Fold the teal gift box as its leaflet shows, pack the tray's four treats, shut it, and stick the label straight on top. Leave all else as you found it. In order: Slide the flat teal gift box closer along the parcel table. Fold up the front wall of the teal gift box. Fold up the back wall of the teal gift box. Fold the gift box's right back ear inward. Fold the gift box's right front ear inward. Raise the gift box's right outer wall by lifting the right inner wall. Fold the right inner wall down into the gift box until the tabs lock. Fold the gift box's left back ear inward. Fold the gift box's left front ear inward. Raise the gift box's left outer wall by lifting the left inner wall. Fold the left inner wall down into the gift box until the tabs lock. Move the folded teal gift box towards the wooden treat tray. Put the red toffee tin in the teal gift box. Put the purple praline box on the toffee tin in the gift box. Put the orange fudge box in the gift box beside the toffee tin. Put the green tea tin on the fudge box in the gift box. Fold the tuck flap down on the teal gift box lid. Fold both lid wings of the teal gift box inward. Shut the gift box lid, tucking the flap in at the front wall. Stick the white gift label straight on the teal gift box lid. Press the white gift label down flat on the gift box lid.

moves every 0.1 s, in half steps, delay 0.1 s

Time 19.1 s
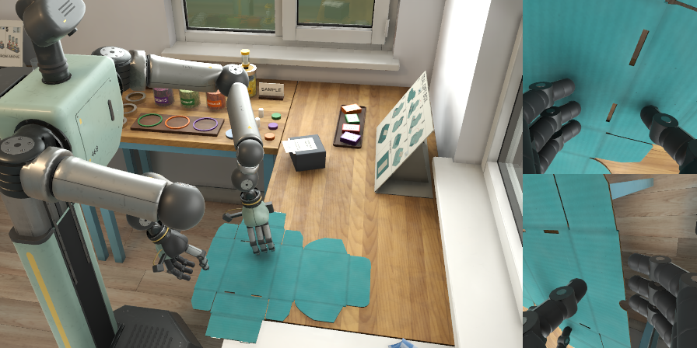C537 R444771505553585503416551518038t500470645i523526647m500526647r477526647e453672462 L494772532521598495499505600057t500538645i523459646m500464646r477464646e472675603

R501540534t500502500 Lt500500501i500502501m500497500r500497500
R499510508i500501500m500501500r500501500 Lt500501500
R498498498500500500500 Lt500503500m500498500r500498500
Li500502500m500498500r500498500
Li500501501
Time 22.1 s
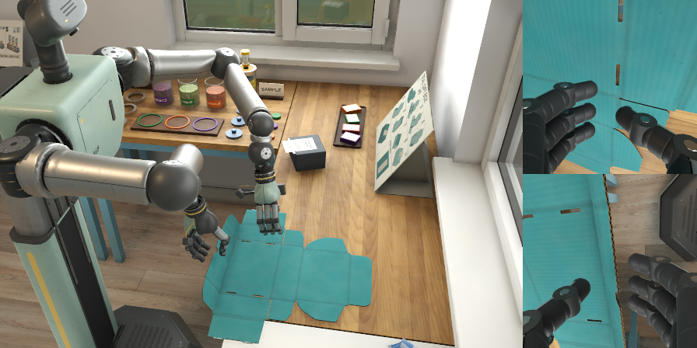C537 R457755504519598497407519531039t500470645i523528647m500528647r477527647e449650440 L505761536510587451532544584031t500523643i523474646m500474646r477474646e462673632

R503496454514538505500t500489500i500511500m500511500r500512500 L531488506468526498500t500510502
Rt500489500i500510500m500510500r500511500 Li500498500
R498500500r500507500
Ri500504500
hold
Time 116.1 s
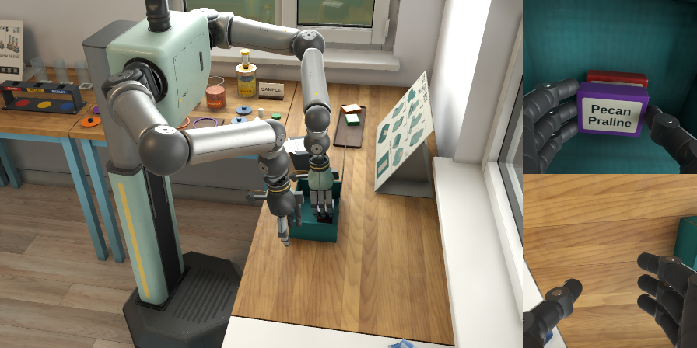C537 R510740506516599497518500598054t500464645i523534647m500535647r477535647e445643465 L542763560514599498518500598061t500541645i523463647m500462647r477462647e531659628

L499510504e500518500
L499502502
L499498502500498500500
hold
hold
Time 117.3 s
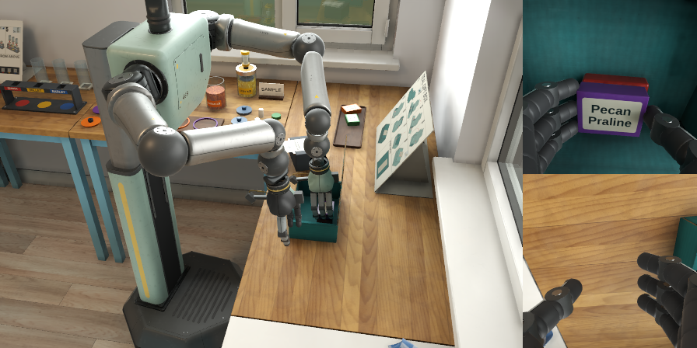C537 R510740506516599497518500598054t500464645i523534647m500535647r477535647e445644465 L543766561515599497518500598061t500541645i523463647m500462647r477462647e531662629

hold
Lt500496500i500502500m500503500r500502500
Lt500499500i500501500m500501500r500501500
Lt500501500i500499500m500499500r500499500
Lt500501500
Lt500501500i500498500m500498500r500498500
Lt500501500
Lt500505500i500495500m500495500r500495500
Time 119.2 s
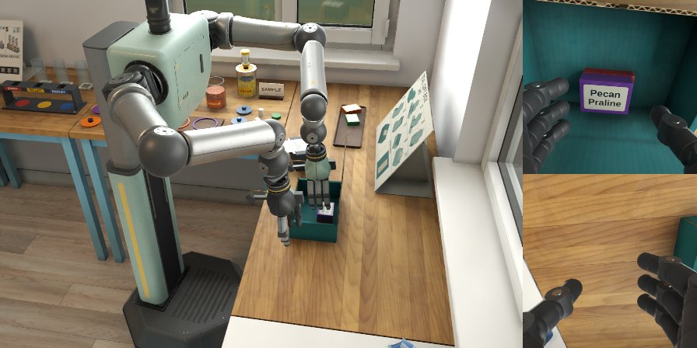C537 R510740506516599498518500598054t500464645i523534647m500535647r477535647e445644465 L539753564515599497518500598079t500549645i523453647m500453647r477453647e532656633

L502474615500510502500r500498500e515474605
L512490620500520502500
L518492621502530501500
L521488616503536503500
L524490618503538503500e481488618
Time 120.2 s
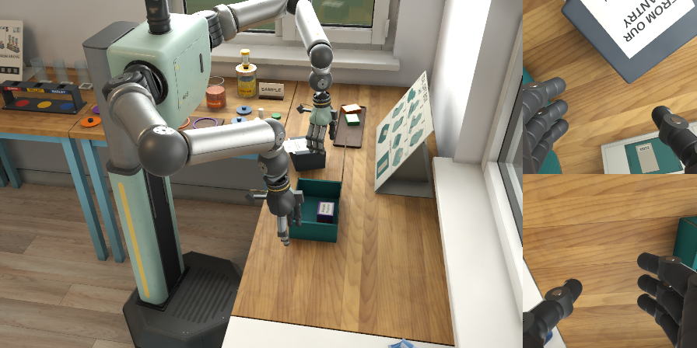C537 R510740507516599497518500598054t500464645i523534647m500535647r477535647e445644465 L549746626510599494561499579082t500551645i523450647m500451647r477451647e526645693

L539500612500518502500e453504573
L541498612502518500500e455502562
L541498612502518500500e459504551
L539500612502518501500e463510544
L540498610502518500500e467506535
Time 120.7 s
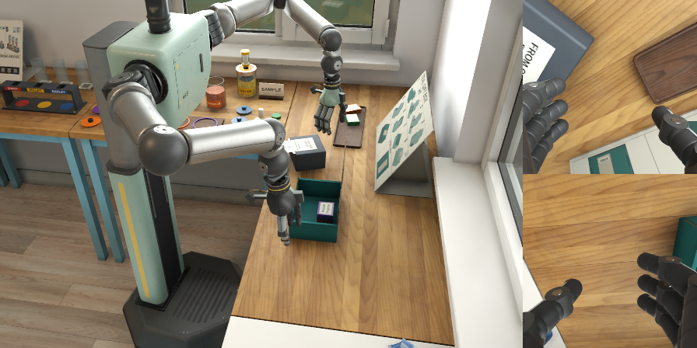C537 R510740507516599497518500598054t500464645i523534647m500535647r477535647e445644465 L561746660507600493575500566082t500551645i523450647m500451647r477451647e510648716

L541500612502518500500
L541498612502518500500
L538498610502518500500
L539498612502518500500
L541498612502520500500
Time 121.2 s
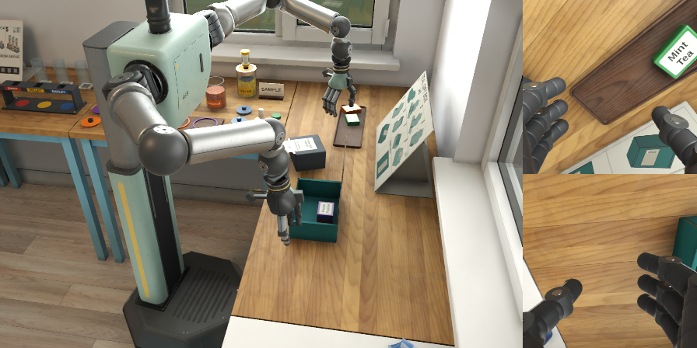C537 R510740507516599497518500598054t500464645i523534647m500535647r477535647e445644465 L571746688505600493584499554082t500551645i523450647m500451647r477451647e504649722

L540498610502520501500
L540500610502518501500
L540500608502518500500
L538504608502518500500
L531524589502514500500
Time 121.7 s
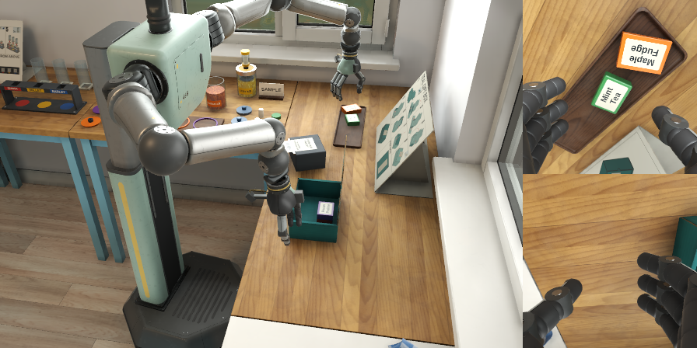C537 R510740507516599497518500598054t500464645i523534647m500535647r477535647e445644465 L582747718502600492593501538082t500551645i523450647m500451647r477451647e509650718

L522564558501508498500e550564441
L509574531501506498500e536572452
L499542513502502500500
L499508502
L496496499
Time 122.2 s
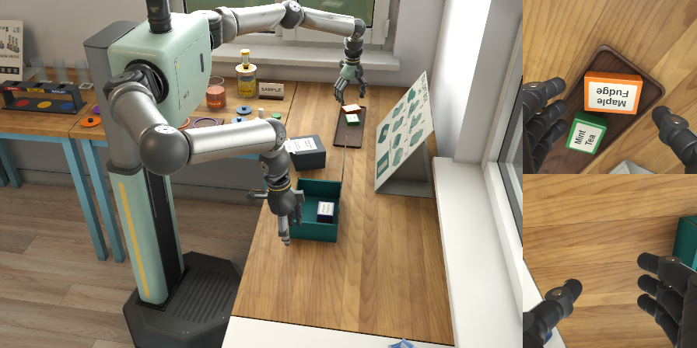C537 R511740507516599497518500598054t500464645i523534647m500535647r477535647e445644465 L587759730502600493595501532082t500551645i523450647m500451647r477451647e519662706

hold
hold
hold
L495498495
L495496495
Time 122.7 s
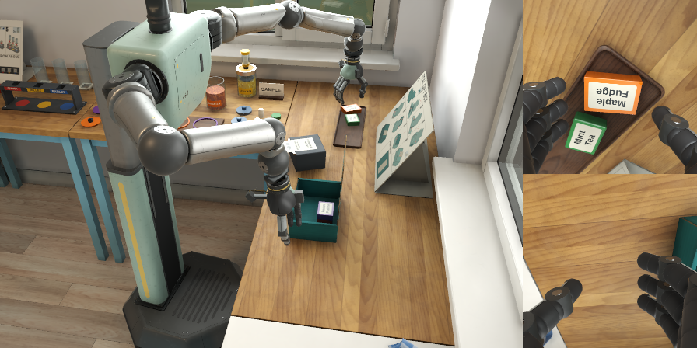C537 R510740507516599497518500598054t500464645i523534647m500535647r477535647e445644465 L586759730502600493595500532082t500551645i523450647m500451647r477451647e519662705

hold
hold
hold
L501520494t500499500i500501500r500501500
L504540493
L503550493
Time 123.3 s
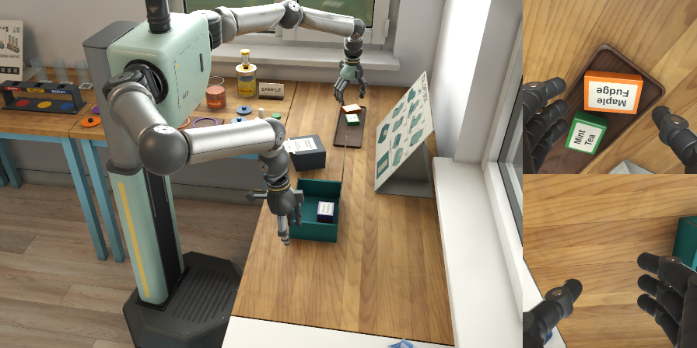C537 R510740507516599497518500598054t500464645i523534647m500535647r477535647e445644465 L587762729502600493595500532081t500550645i523451647m500451647r477451647e520665703

L501546496
L497528497
hold
Lt500499500i500501500m500501500r500501500
Lt500495500i500505500m500505500r500505500
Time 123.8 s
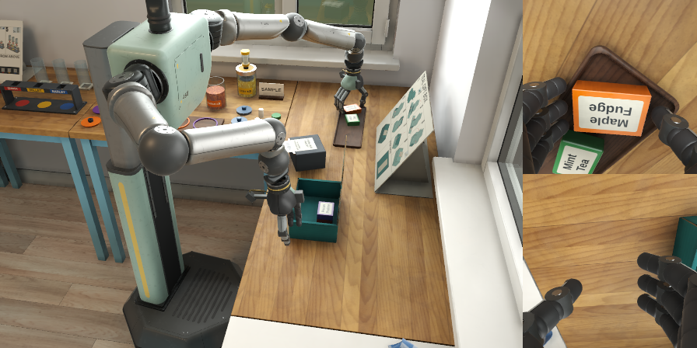C537 R510740507516599497518500598054t500464645i523534647m500535647r477535647e445644465 L588770729502600493595501532081t500550645i523451647m500451647r477452647e522671699

Lt500492500i500508500m500508500r500508500
Lt500489500i500510500m500511500r500510500
Li500505500m500511500r500505500
Lt500505500i500500499m500505500r500500499
Lt500499500i500501500m500499500r500501500
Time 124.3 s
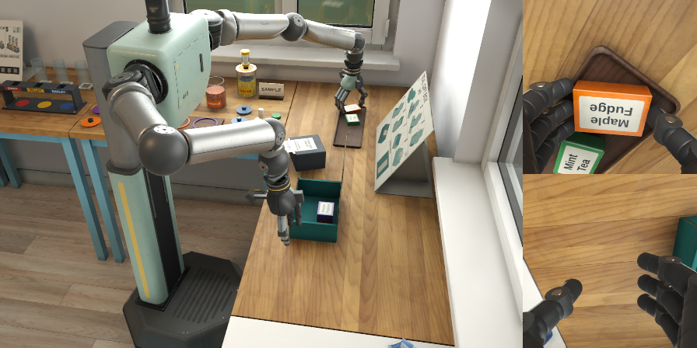C537 R510740507516599497518500598054t500464645i523534647m500535647r477535647e445644465 L587770728502600493595501532066t500543645i523457647m500459647r477459647e522671699

Lt500495500i500503500m500501500r500503500
Lt500491499i500505500m500504500r500505500
hold
Li500506500m500506500r500505500
Lt500493500r500506500
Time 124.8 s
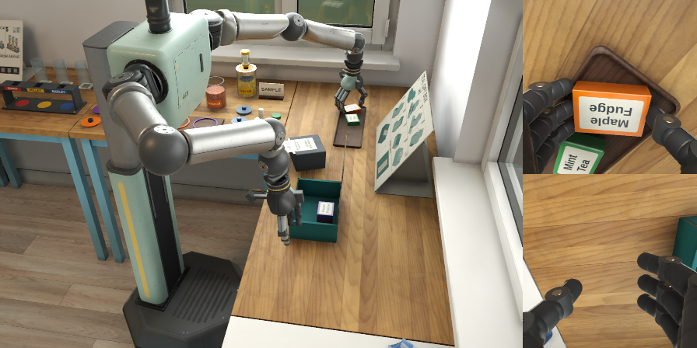C537 R510740507516599497518500598054t500464645i523534647m500535647r477535647e445644465 L587770728502600493595500532065t500542645i523457647m500459647r477459647e522671699

hold
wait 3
L498494499
L498474500
L498450500
L496438499
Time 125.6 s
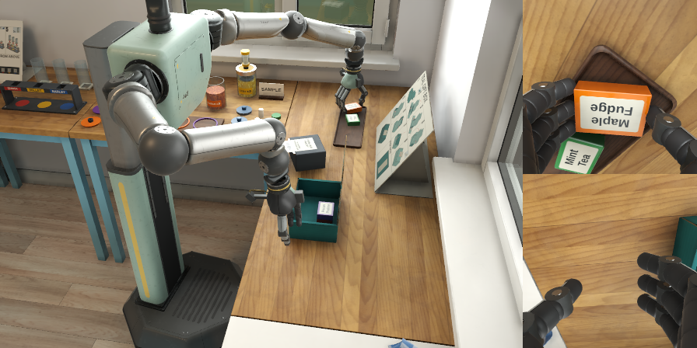C537 R511740507516599497518500598054t500464645i523534647m500535647r477535647e445644465 L588767729502600493595500532065t500543645i523460647m500460647r477460647e521670700

L495440495
L495462497
L495486497500498500500
hold
hold
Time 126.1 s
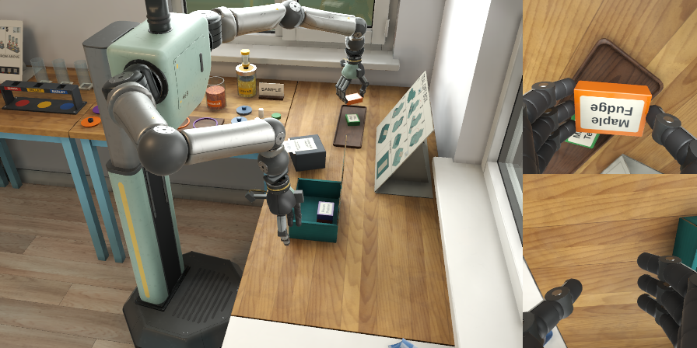C537 R510740507516599497518500598054t500464645i523534647m500535647r477535647e445644465 L588758729502600493594500533065t500543645i523460647m500460647r477460647e520662704

L494448491
L487404478500496500500
L473416449500490500500
L463458420500486500500
L460482401500482500500
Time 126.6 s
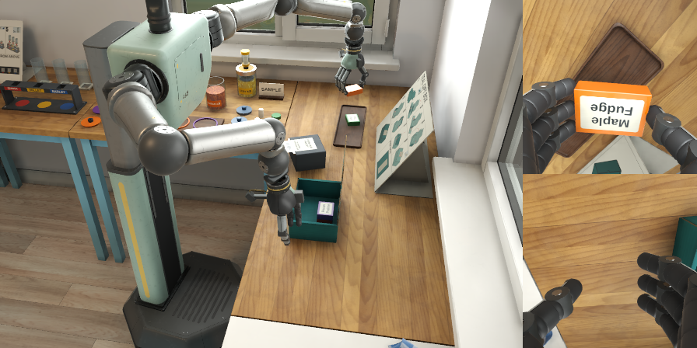C537 R510740507516599497518500598054t500464645i523534647m500535647r477535647e445644465 L584744721503600494593500537065t500543645i523460647m500460647r477460647e513653713

L457492389500480502500
L454498385500480502500
L452498386498480500500
L452498386498478500500
L452498384498478500500
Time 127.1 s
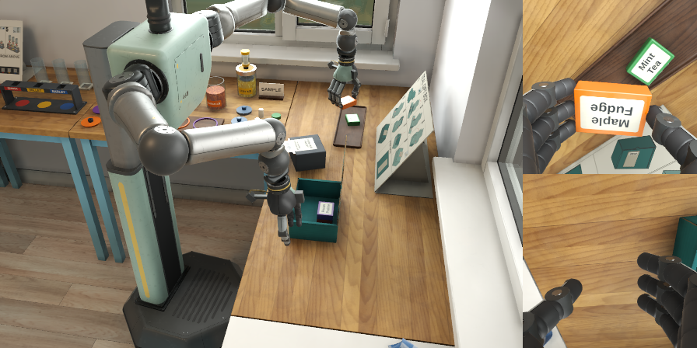C537 R510740507516599497518500598054t500464645i523534647m500535647r477535647e445644465 L572743688504600495583500556065t500543645i523460647m500460647r477460647e505653721

L452500386500478500500e520496481
L453500388500478500500e527492475
L454498383498478500500
L455498387499478502500
L452498386500478502500
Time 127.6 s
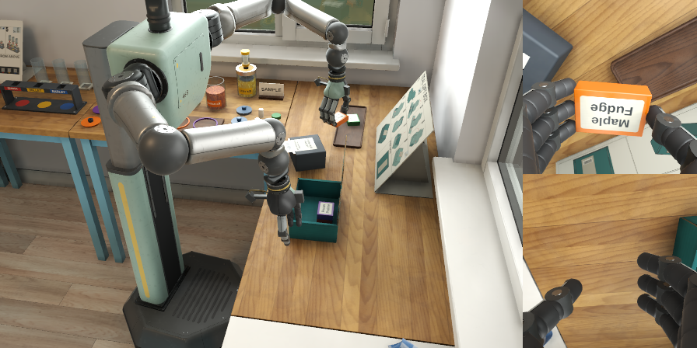C537 R510740507516599497518500598054t500464645i523534647m500535647r477535647e445644465 L561743657505600495570500572065t500543645i523460647m500460647r477460647e512652714

L453500388500478500500e548494441
L453500388498478500500e549484431
L455498387498478500500e551476420
L454498385500478500500e552480406
L454502385500478500500e548488398
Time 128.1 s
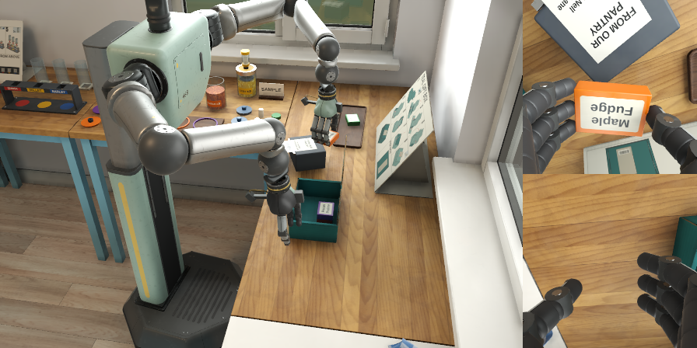C537 R510740507516599497518500598054t500464645i523534647m500535647r477535647e445644465 L550744629506600496555500583065t500543645i523460647m500460647r477460647e523649700

L461504386500476500500e542484391
L466504383500476500500e537490378
L470508384500474500500e528506376
L473512385498474500500e518514385
L472512383498474500500e509512383
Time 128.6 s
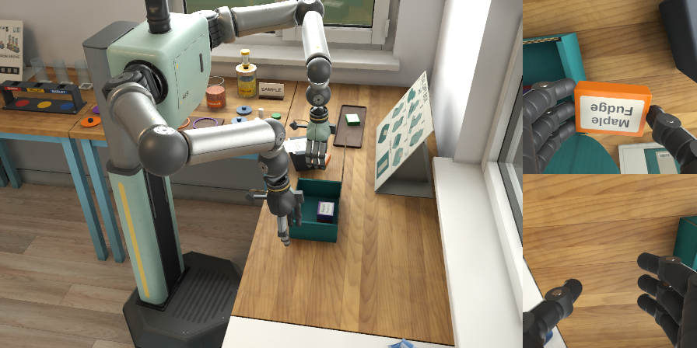C537 R510740507516599497518500598054t500464645i523534647m500535647r477535647e445644465 L541746594507600498533499594065t500543645i523460647m500460647r477460647e535648663

L469516386500474500500e499500373
L460528392500480500500e492508381
L451544407498488500500e486530396
L452568429
L465588455
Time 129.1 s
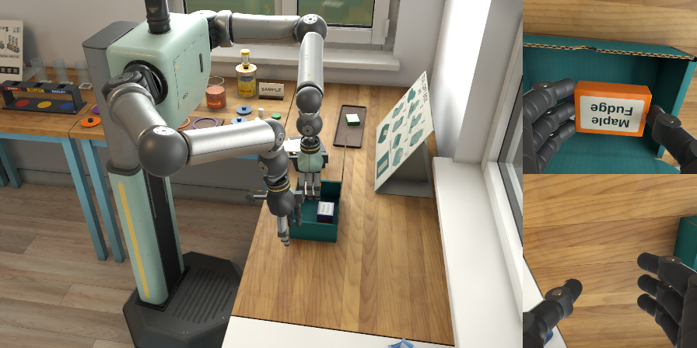C537 R510740506516599497518500598054t500464645i523534647m500535647r477535647e445644465 L531755568506600499518500598065t500543645i523460647m500460647r477460647e533651637

L478576478e488566466
L490542494
L497522503500500498500
L499514504
L499510502
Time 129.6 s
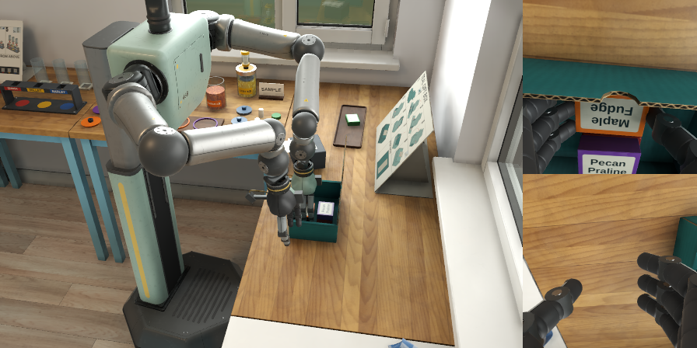C537 R510740507516599497518500598054t500464645i523534647m500535647r477535647e445644465 L528770563507600499518500598065t500543645i523460647m500460647r477460647e531663628

hold
hold
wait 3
L501498504
L501498506
hold
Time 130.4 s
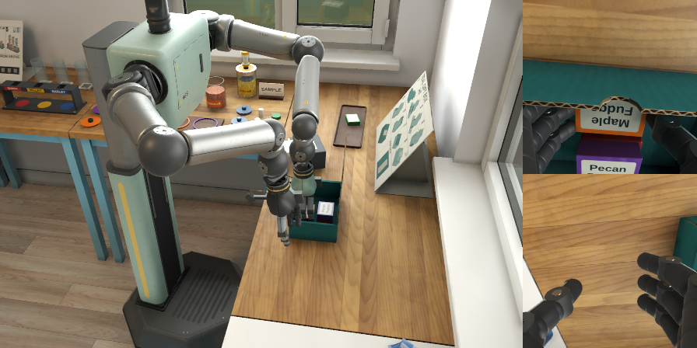C537 R510740506516599497518500598054t500464645i523534647m500535647r477535647e445644465 L528771563507600499518500598065t500543645i523460647m500460647r477460647e530664628

hold
Li500502499m500504499r500504499
Lt500497500i500501500m500502500r500502500
Lt500501500i500499500m500499500r500499500
hold
Lt500501500i500499500m500499500r500499500
Lt500501500i500499500m500499500r500499500
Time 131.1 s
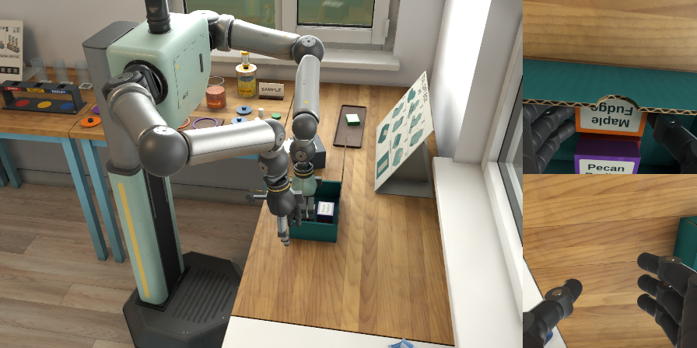C537 R510740506516599497518500598054t500464645i523534647m500535647r477535647e445644465 L528771564507600499518500598068t500544645i523459647m500459647r477459647e531664629

Lt500502500i500498500m500498500r500498500
Lt500506500i500494500m500494500r500494500
Lt500508500i500492500m500492500r500491500
Lt500506500i500493500r500493500
Lt500503500
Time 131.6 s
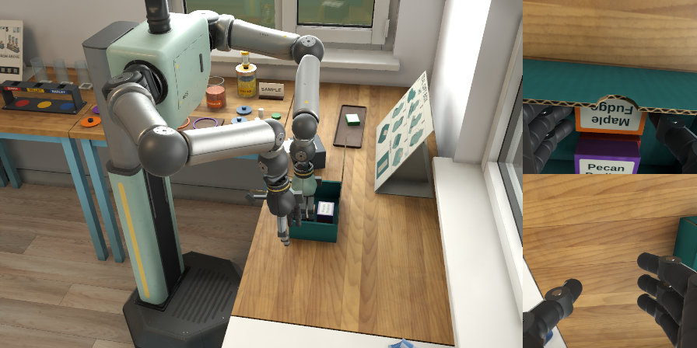C537 R510740506516599497518500598054t500464645i523534647m500535647r477535647e445644465 L528771564507600499518500598077t500549645i523454647m500454647r477454647e531664629

hold
hold
L499486502
L499470502
L499440504
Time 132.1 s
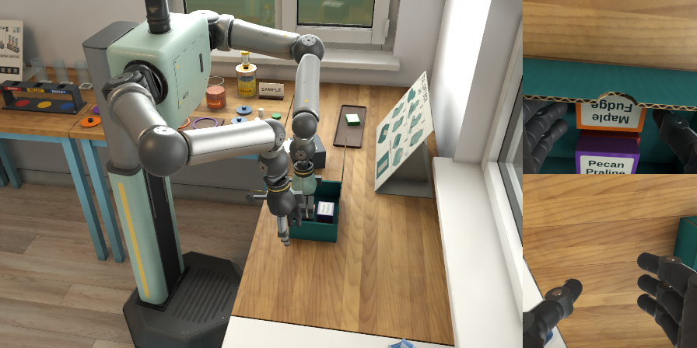C537 R510740506516599497518500598054t500464645i523534647m500535647r477535647e445644465 L528768564507600499518500598083t500552645i523450647m500451647r477450647e531662629

L502406510t500498500i500501500
L518408535i500501500
L538434567t500495500i500502500m500501500r500501500e517450570
L549462593t500499500
L547480604500496500500t500499500i500501500
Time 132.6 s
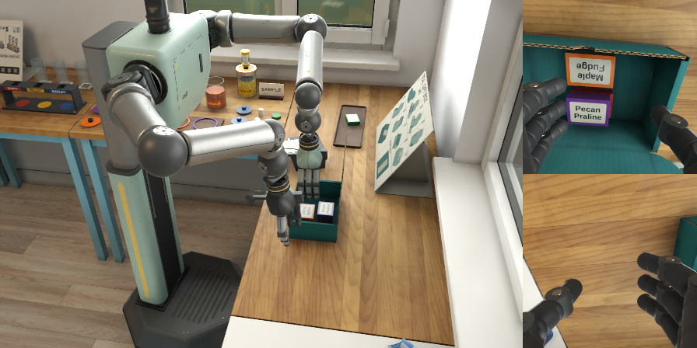C537 R510740506516599498518500598054t500464645i523534647m500535647r477535647e445644465 L534749573507600499518500598081t500549645i523451647m500451647r477451647e534651639

L539488612500494500500t500496500i500503500m500502500r500502500
L529490614500494500500t500502500i500501500m500499500r500499500
L524490618500492500500t500501500m500500499r500500499e489490609
L524492618500490500500m500501500r500501500e482488605
L527492613500492500500m500501500
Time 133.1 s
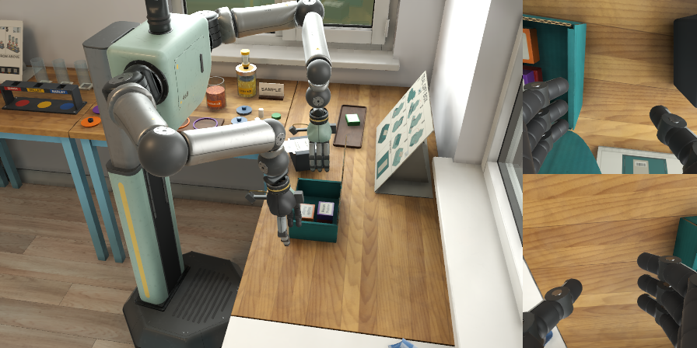C537 R510740507516599497518500598054t500464645i523534647m500535647r477535647e444644465 L543747607507600499511501599080t500549645i523453647m500452647r477451647e533647675

L533494612502494500500r500501500
L539498612502494501500
L544498607500494500500
L544500607500494500500e463500570
L544500609502494500500e463498562
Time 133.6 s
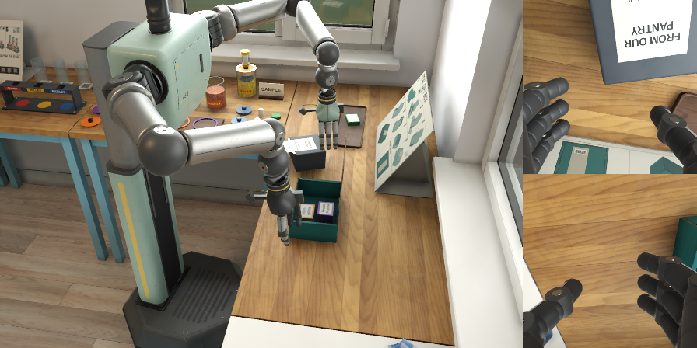C537 R510740507516599497518500598054t500464645i523534647m500535647r477535647e445644465 L553746634507600499506500600079t500549645i523453647m500452647r477453647e525648696

L546498606e464502556
L546500608500496500500e464506550
L546498606500494500500
L544498609
L546498606501496498500
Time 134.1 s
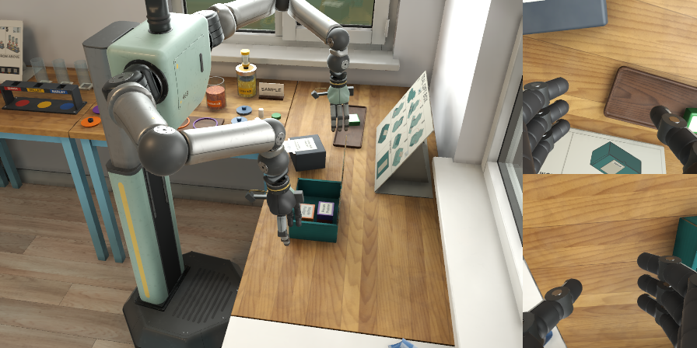C537 R510740507516599497518500598054t500464645i523534647m500535647r477535647e445644465 L565746663506600500501500600079t500549645i523453647m500452647r477453647e514648712

L545498604500494498500
L545498604500494500500e490502511
L543500605502496500500e495498505
L545502604501496498500e501498498
L545508604501494498500
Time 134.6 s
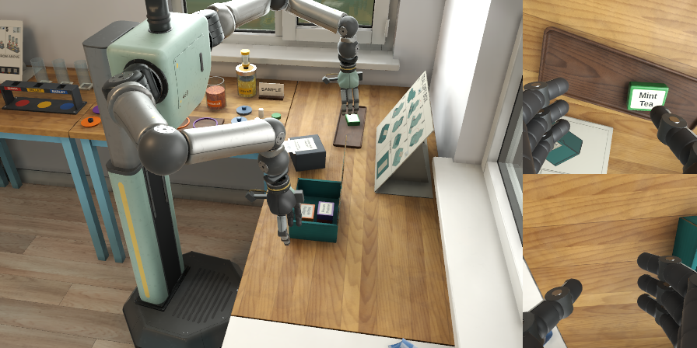C537 R510740507516599497518500598054t500464645i523534647m500535647r477535647e445644465 L578747693507600500497500600079t500549645i523453647m500452647r477453647e508650718

L533536580
L518574549500498500500
L507566521
L501530506
hold
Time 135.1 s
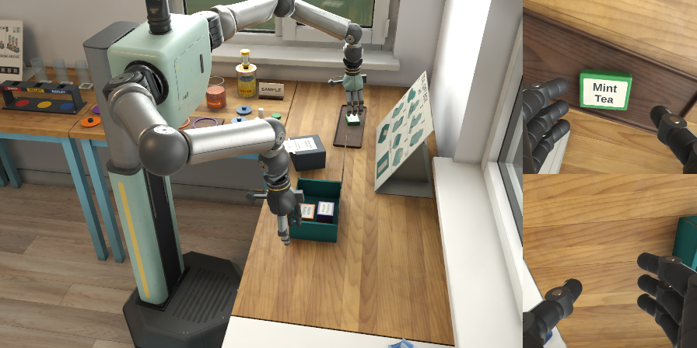C537 R511740507516599497518500598054t500464645i523534647m500535647r477535647e444644465 L585759708506600500495501600079t500549645i523453647m500452647r477453647e512655714

hold
hold
hold
L497498497
L497498495
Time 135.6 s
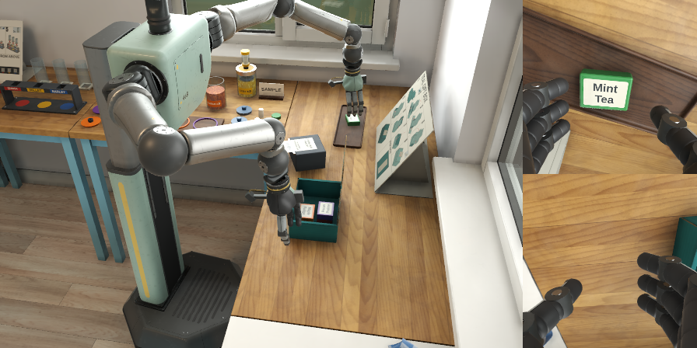C537 R510740507516599497518500598054t500464645i523534647m500535647r477535647e445644465 L585759708507600500495500600079t500549645i523453647m500452647r477453647e512655714

hold
hold
hold
L499520496
L502542491t500496500i500502500m500502500r500502500
L502550491t500499500i500501500m500501500r500501500
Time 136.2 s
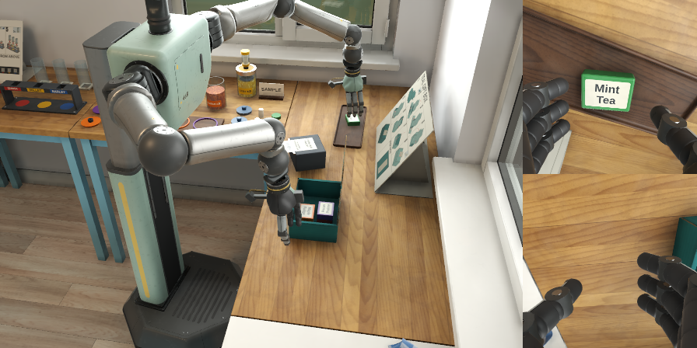C537 R510740507516599497518500598054t500464645i523534647m500535647r477535647e445644465 L585762707507600500495500600079t500549645i523453647m500452647r477453647e514657713

L501546494t500498500i500502500m500501500r500502500
L498526499t500501500i500499500r500499500
L498506499r500499500
Li500499500r500499500
Lt500499499i500502500m500501500r500502500
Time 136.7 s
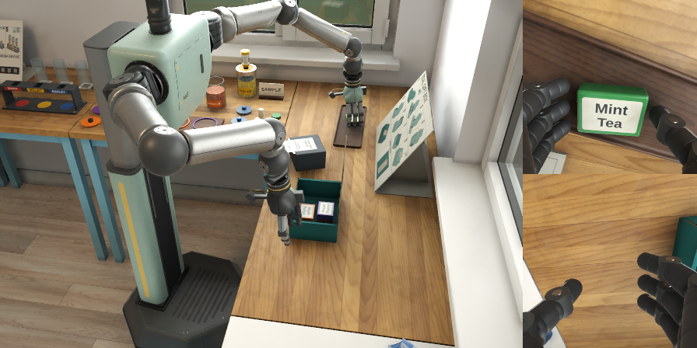C537 R510740507516599497518500598054t500464645i523534647m500535647r477535647e445644465 L585771707507600500495500600077t500548645i523454647m500453647r477453647e515660711

Lt500496499i500506500m500505500r500506500
Lt500492500i500509500m500508500r500509500
Lt500490500i500511500m500511500r500511500
Lt500495500i500505500m500505500r500505500
Lt500501500i500505500m500505500r500501500
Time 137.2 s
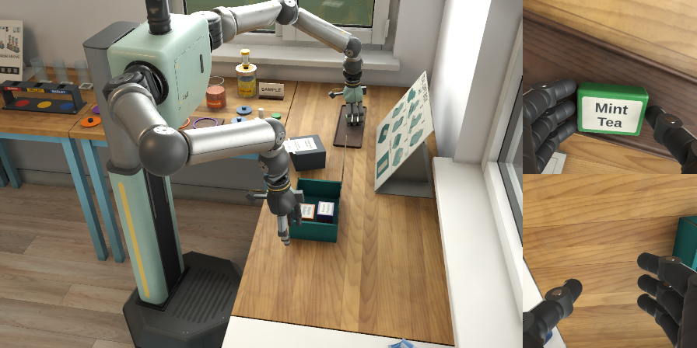C537 R510740507516599497518500598054t500464645i523534647m500535647r477535647e445644465 L585770707507600500495500600065t500542645i523461647m500460647r477461647e515660711

Lt500498500i500501500m500501500r500501500
Lt500493500i500502500m500502500r500503500
Lt500490499i500503500r500504500
Lm500502500
Li500505499m500504499r500505499
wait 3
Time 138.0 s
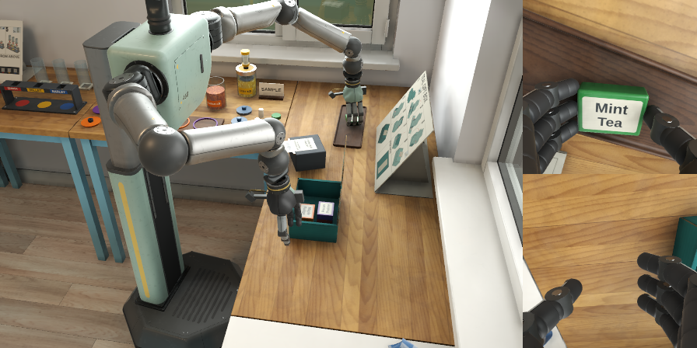C537 R510740507516599497518500598054t500464645i523534647m500535647r477535647e445644465 L585770707507600500495500600061t500541645i523463647m500462647r477462646e515660711

L498494499
L498474499
L498450500
L496440499
L496442499
L498464499e501480496
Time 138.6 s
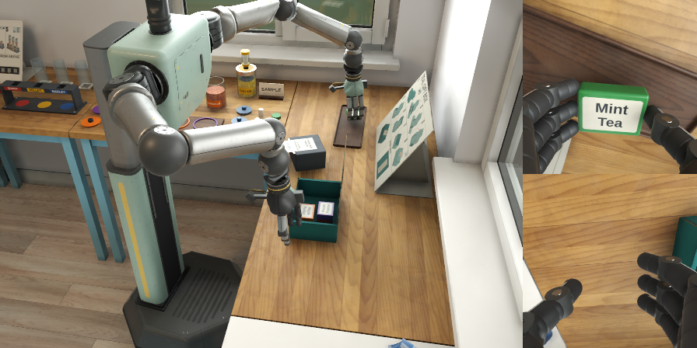C537 R510740507516599497518500598054t500464645i523534647m500535647r477535647e445644465 L585762707507600500495501600061t500541645i523463647m500462646r477462646e513657713

L498486500e507490494
hold
hold
L494446491
L488402476
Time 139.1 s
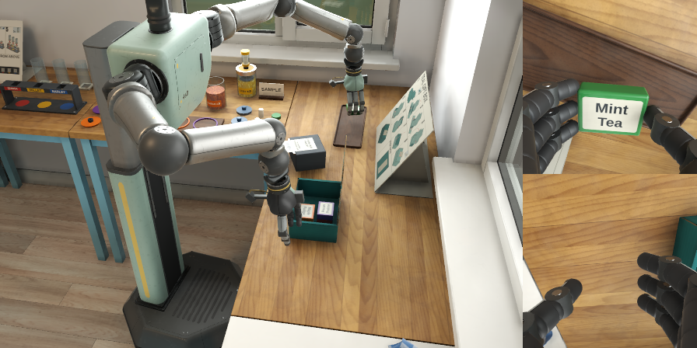C537 R510740507516599497518500598054t500464645i523534647m500535647r477535647e445644465 L585758707507600500495500600061t500541645i523463647m500462646r477462646e513654714

L472416441502504500500
L454456408502506500500
L448484391500506500500e498490500
L449496387500506502500e510488489
L449500387500506502500
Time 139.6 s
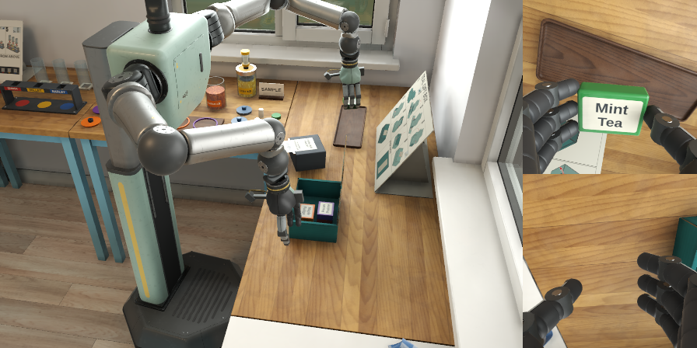C537 R510740507516599497518500598054t500464645i523534647m500535647r477535647e445644465 L577743689508600500498500600061t500541645i523463647m500463646r477462646e508649718

L447500387
L445500388498506500500
L445498388498506500500
L447498389500506500500e539490450
L449500387500506500500e545488438
